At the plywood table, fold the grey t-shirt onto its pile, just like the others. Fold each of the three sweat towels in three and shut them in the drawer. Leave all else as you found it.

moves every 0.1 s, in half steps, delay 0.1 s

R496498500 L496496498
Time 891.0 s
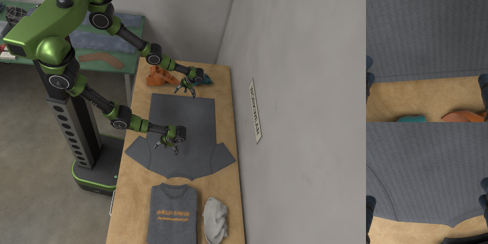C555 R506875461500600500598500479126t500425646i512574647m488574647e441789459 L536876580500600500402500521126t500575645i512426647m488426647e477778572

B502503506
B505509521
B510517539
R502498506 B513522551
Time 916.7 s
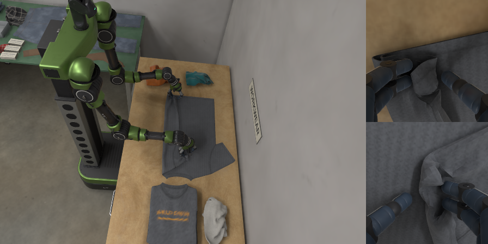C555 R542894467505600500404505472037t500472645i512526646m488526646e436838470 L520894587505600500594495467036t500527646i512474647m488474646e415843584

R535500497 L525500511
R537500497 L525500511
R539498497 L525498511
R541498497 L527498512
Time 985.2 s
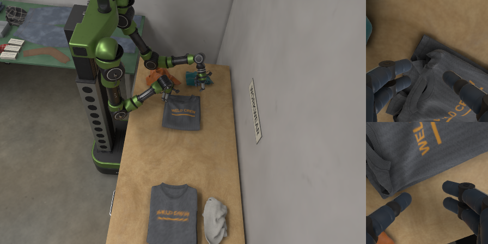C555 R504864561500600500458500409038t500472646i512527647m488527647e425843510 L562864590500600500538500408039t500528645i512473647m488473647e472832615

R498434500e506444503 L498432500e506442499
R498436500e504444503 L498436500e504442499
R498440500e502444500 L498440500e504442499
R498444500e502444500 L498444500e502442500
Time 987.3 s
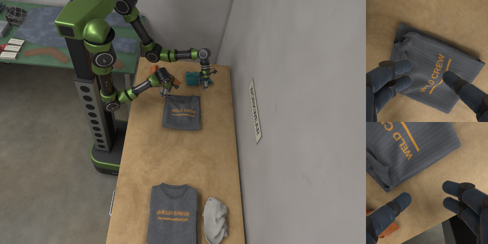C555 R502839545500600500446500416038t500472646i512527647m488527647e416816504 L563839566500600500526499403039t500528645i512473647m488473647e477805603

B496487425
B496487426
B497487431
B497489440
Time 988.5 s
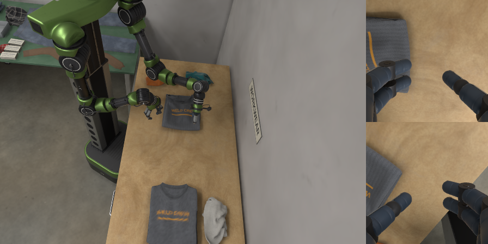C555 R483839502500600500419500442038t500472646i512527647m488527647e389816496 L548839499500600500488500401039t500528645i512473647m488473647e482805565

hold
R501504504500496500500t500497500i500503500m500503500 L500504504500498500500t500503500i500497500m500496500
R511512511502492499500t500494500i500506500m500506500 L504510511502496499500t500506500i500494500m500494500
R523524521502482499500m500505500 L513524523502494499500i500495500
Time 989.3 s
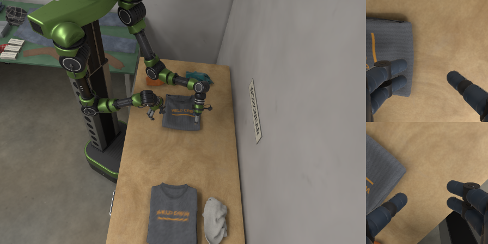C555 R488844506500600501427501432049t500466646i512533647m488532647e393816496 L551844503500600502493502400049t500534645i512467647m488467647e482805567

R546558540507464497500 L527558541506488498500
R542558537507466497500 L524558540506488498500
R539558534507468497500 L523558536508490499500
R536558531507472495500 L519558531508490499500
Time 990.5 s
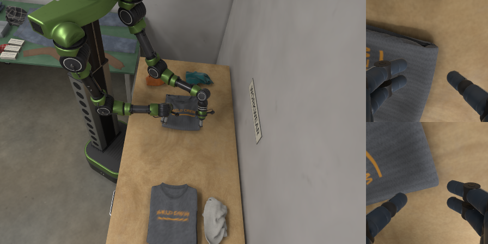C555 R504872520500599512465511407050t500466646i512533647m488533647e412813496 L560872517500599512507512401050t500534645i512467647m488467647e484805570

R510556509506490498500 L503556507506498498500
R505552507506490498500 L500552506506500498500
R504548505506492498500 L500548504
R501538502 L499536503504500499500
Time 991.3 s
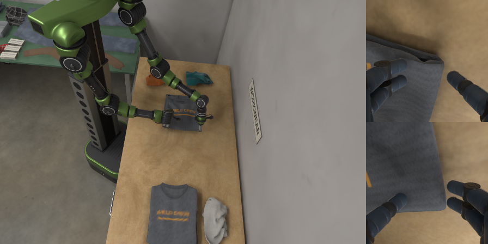C555 R507887522500598517473517405050t500466646i512533647m488533647e419811496 L562887519501598517508517402050t500534645i512467647m488467647e488802567

hold
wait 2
R498506501 L496504500
R498512501 L494510500
R498518501 L491518499
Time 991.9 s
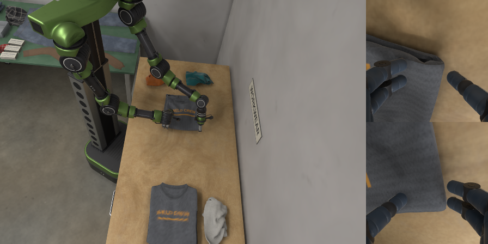C555 R507888522500598518473517405050t500466646i512533647m488533647e419811496 L562887519501598517508517402050t500534645i512467647m488467647e488802567

R498520501 L492522501
R498522501 L492524501
R498524501 L492522501
R498522501 L493520498
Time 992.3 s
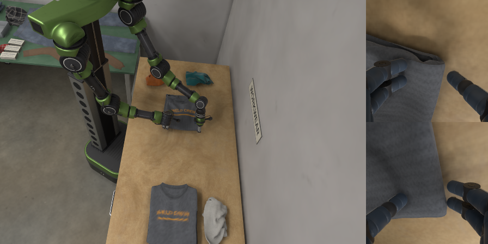C555 R507891522500598518473517405050t500466646i512533647m488533647e420811496 L561891519501598517508517402050t500534645i512467647m488467647e488802567

R497518499 L493518498500500500500
R497512499
hold
hold
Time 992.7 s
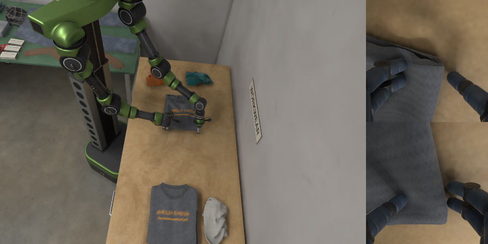C555 R507894522500598518474517405050t500466646i512533647m488533647e422810496 L560894519501598517508517402050t500534645i512467647m488467647e489801566

hold
hold
R499498503t500503500i500497500m500496500 L497500503t500497500i500503500m500503500
R500498504t500505500i500495500m500495500 L498500505t500495500i500505500m500505500
R500498506t500505500i500495500m500495500 L497498508t500495500i500505500
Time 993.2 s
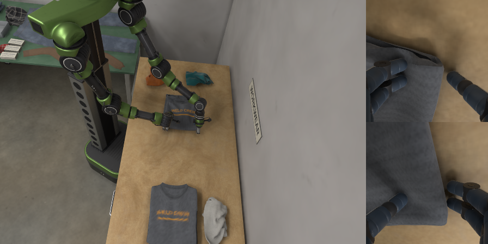C555 R507895522500598518473517405047t500467646i512532647m488531647e422810496 L560895519501598517508517402048t500533645i512468647m488468647e489801566

R500498506t500505500i500495500m500494500 Lt500495500i500505500m500505500
R498498507t500505500i500495500m500495500 L496498506t500495500i500505500m500505500
R498498507t500505500i500495500m500494500 L498498505t500495500i500505500m500505500
Rt500505500i500495500m500494500 L498498507t500495500i500505500m500505500
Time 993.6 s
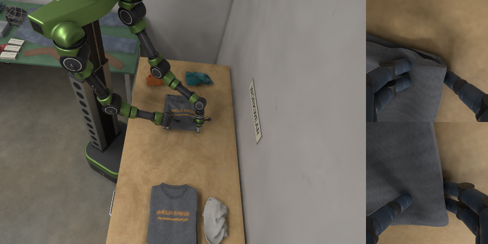C555 R507895523500598518473517405035t500473646i512526647m488525647e422810496 L560895520501598517508517402036t500527645i512473647m488474647e489802567

R500500504t500505500i500495500m500494500 L498498507t500495500i500505500m500505500
R500500504t500505500i500495500m500494500 L498498507t500495500i500505500m500505500
R500500506t500505500i500495500m500494500 L497498508t500495500i500506500m500505500
R500498506t500506500i500495500m500494500 Lt500495500i500506500m500505500
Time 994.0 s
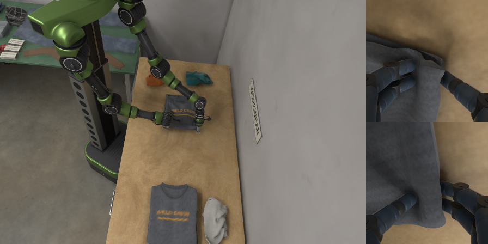C555 R507895524500598518473517405024t500478646i512520647m488519647e422810496 L560894521501598517508517402026t500521646i512478647m488479647e488802567

R500498506t500506500i500495500m500494500 L496498506t500495500i500506500m500505500
R500498506t500506500i500494500m500493500 L496500506t500495500i500506500m500506500
Rt500507499m500493499 L497500508t500495500i500506500m500506500
R500500504t500507499i500494499m500492499 Lt500494500i500507500m500506500
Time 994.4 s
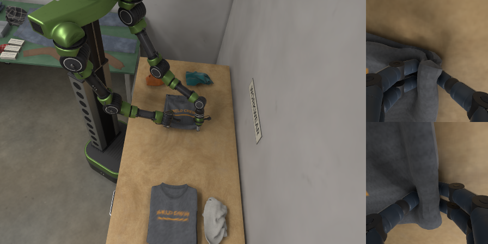C555 R508894525500598518473517405015t500483646i512516647m488514648e423810497 L559894522501598517508517402016t500516646i512483647m488484647e488803568

Rt500505499i500493499m500492499 Lt500494499i500507499m500507499
Rt500502499m500492499 L498498501t500493499i500508499m500507499
Ri500494500m500492499 Lt500499499i500509498m500507499
Ri500494500m500491499 Lt500499499m500507499
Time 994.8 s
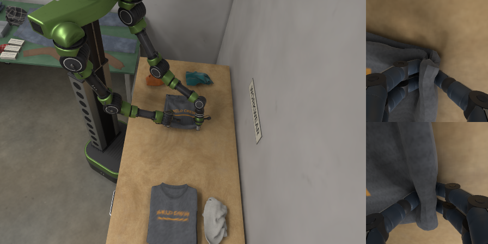C555 R508894525500598518473517405009t500484646i512512647m488509648e423810497 L559894522501598517508517402009t500513646i512487648m488488648e487803568

Ri500493499 Li500503498m500508499
Rt500503499i500492499m500496498 Lm500508499
Rt500503499i500492499 Lt500498499m500508499
Ri500492499 Lt500488495i500511496m500510495
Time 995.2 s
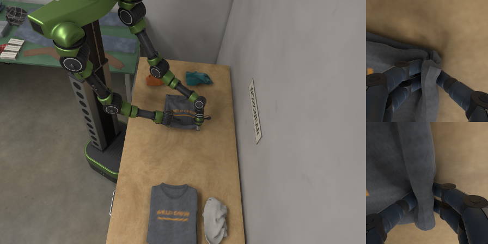C555 R508894525500598518473517405008t500482647i512508648m488506648e423810497 L559894523500598517508517402009t500516646i512488647m488491648e487803568

Rt500509497i500494497m500490497 Lt500478489i500519492m500518490
Rt500520491i500486492m500482492 Lt500471483i500525488m500523486
Rt500529485i500479487m500475487
Rt500531483i500478487m500475486 Lt500473485m500522488
Rt500530484 Li500522489
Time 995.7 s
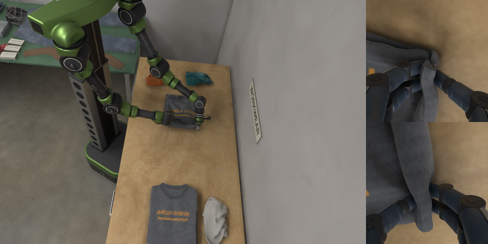C555 R508895526500598518474517405004t500484646i512504646m488505648e423810497 L559894523500598518508517402004t500513644i512491646m488493646e487803568

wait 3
R497492503497500499500 L499492503
R496482506 L500484504497500499500
R495472510496502500500 L499472509496500500500
R496466512496502500500 L498466511494500500500
R495462515494504500500 L499460513494500500500
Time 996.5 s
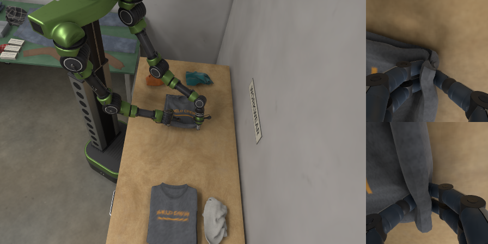C555 R508892526501599516473516405004t500484646i512504646m488505648e421810497 L560893523501599517508517402003t500513644i512491646m488493646e486804569

R497460514 L499460515494500500500
R497458514494504500500 L499458515494500500500
R497460514 L499460515
R496464512494502502500 L501462513496500500500
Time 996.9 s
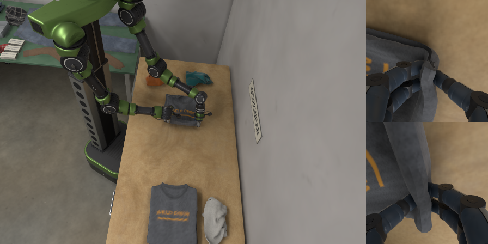C555 R508886528501599513472513405004t500484646i512504646m488505648e419811498 L560887525500599513508513401003t500513644i512491646m488493646e483806573

R496470512496502501500 L500470511496500500500
R497480508 L498480507
hold
R498494501
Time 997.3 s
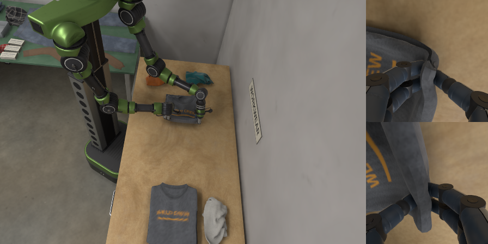C555 R507882530500599511470510405004t500484646i512504646m488505648e417812499 L560881527501599511508510401003t500513644i512491646m488493646e481807575

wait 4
L497496499
hold
hold
L497498499
hold
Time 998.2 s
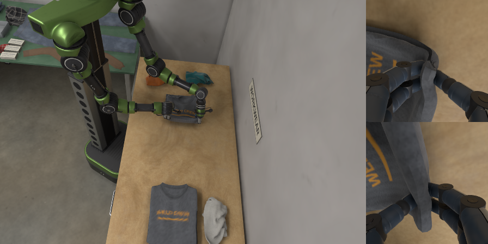C555 R507881530500599511470510405004t500484646i512504646m488505648e417812499 L560881527500599510508510401003t500513644i512491646m488493646e481807575

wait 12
R498494501 L498494501
R497488503 L497488503
R497478508498502501500 L497476508
R495466510 L498466511498500501500
R495452515496504500500 L498452516
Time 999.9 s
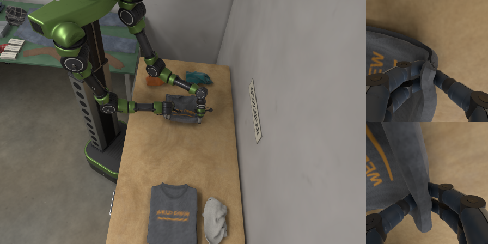C555 R507880531500599511470510405004t500484646i512504646m488505648e417812499 L560880527501599510508510401003t500513644i512491646m488493646e480808575

R496442517 L496442519496498500500
R495436519496504500500 L495434519
R494434517496504501500 L495432519496498500500
R492432518496506501500 L495430519
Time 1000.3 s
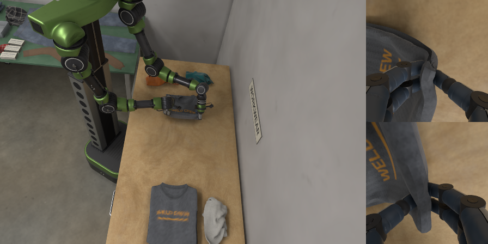C555 R507871533500600509468508405004t500484646i512504646m488505648e416812500 L560871530501600509509508401003t500513644i512491646m488493646e478809577

R491430516 L494430517
R491430516498504501500 L493430516498498501500
R492430512498504501500 L492430514
R491430510498504501500 L492430512496498500500
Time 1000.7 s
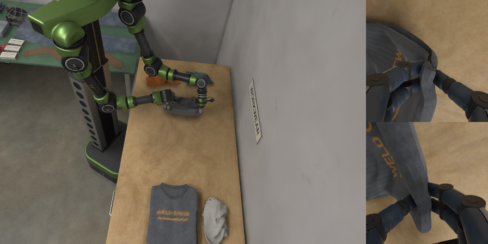C555 R506861536500600507466506406004t500484645i512504646m488505648e415812501 L559860533500600507509507401003t500513644i512491646m488493646e477810579

R490430508496504501500 L492430507
R491430505496504501500 L491430505
R491430504496504501500 L491430504498498501500
R490430502498504501500 L491428504
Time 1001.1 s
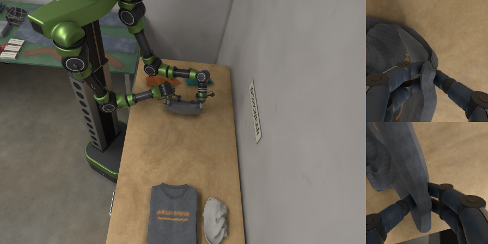C555 R505849538500600505464505407004t500484645i512504646m488505648e416812501 L558849535501600505510505401003t500513644i512491646m488493646e476810579

R488430502497504499500 L491428504496498501500
R486428503497504499500 L488428502
R486428503498504501500 L486428503
R485428501496504501500 L486430503498498501500
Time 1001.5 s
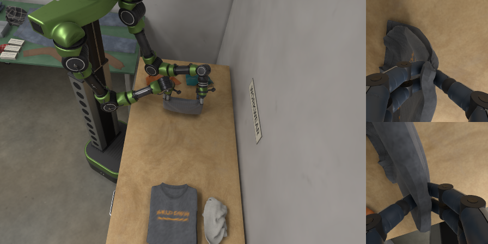C555 R504838538500600504462504408004t500484645i512504646m488505648e417811502 L557838535500600503511503401003t500513644i512491646m488493646e478809579

R485430501 L486430503497498499500
R485430501496504501500 L485430501
R484430502 L484428502497498499500
R484428502498504501500 L484428502
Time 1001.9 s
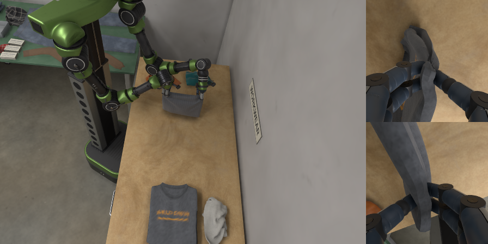C555 R502827538500600502460502408004t500484645i512504646m488505648e420811503 L555827536501600502512502401003t500513644i512491646m488493646e480809579

R481430501 L484428502498498501500
R483430500498502501500 L483430500498498501500
R483432500498502501500 L481432501
R483438500498502501500 L483438500498498501500
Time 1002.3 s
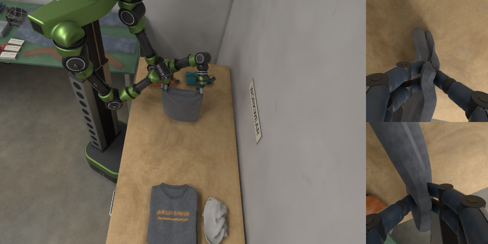C555 R500816539500600501459501409004t500484645i512504646m488505648e423809505 L553816536501600501513501401003t500513644i512491646m488493646e482807578

R485448499 L485446499
R487460501498502501500 L487460501
R489474500 L491472499
R494484500 L494484500
